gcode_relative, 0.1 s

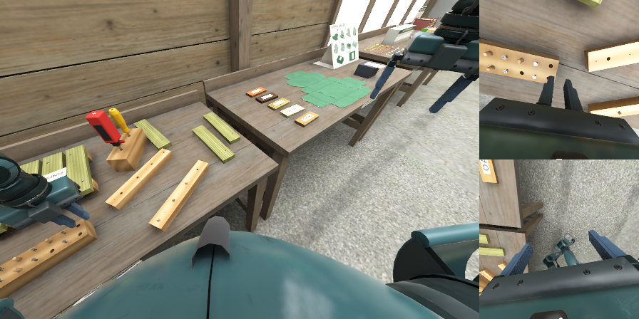R 421 -444 317, 1 1 -100, -64 -77 -1, 110. L 330 393 84, 0 0 -100, 58 -81 0, 20. Base. Camera 108 -10 499, 67 -8 -73, -12 -99 0

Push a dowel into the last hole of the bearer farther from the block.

T2 G91 G1 X-7.4 Y16.6 Z0.8
